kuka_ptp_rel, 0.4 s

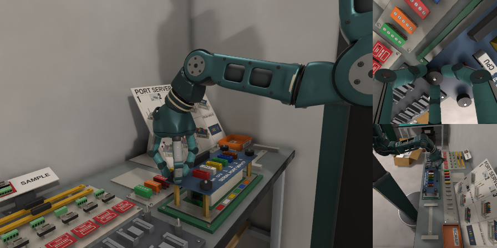R joints 54 -15 116 8 -62 167, 254 -216 91, 0 1 -100, -74 68 0, 27, tips 0 -23 151, 18 10 151, -19 11 152. Torso joints 813. Base. Camera 415 270 320, -35 -91 -22, -93 37 -3

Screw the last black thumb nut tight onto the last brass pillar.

PTP_REL {A1 9.55, A2 5.95, A3 -5.24, A4 25.53, A5 -23.21, A6 -49.11}
GRIP(30.6)
SET_thumb({thumb_x 0.0, thumb_y -1.3, thumb_z 0.7})
SET_index({index_x 1.9, index_y 1.1, index_z 1.6})
SET_middle({middle_x -1.0, middle_y 0.6, middle_z 1.0})
